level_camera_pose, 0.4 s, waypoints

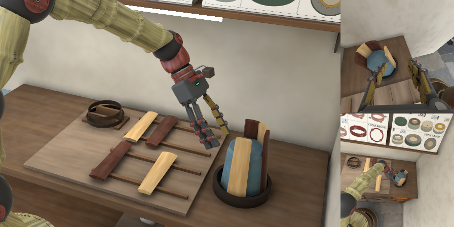R 135 607 896, 50 79 -34, -57 1 -82, 66. Base. Camera 839, 0 52 86, 100 -1 0
R534652474550579466443501418066 B500500500

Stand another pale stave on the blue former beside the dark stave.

R541651478572559464460493409066
